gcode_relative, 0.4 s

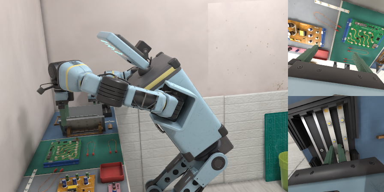R 411 -627 804, 1 1 -100, 100 4 1, 13. L 526 213 1022, 0 0 -100, 0 -100 0, 110. Base. Camera 356 1505 1411, -13 -96 -24, -99 15 -6

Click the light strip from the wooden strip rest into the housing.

T1 G91 G1 X0.0 Y0.0 Z0.0 A0.0 B0.0 C0.0 S27.6
